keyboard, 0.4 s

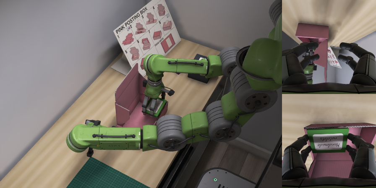R 54 1178 1006, 1 100 1, -45 1 -89, 99, tips 18 -60 148, 18 55 147, -18 56 148, -18 -59 147. L -149 1137 839, 24 71 67, -94 -1 34, 50, tips 18 33 132, 18 -33 132, -18 -33 132, -18 33 132. Base. Camera 1287, 0 74 67, 100 0 0

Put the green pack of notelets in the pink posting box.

R> a26 s24 x15 L> a1
